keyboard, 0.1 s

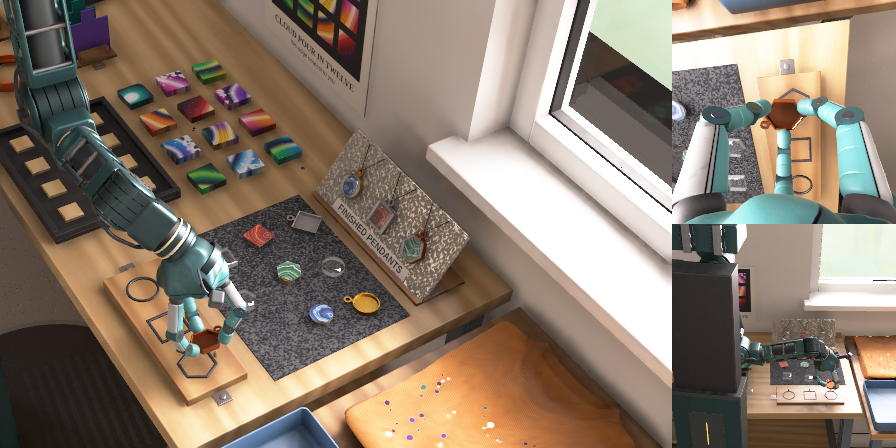R -96 1233 1037, 17 97 -20, -98 17 1, 37, tips 0 -26 152, 24 14 152, -24 14 151. Base. Camera 1300, 5 69 72, 100 -7 0

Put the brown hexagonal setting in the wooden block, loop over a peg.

> a2 f6 s2 i3 e6 j2 x15
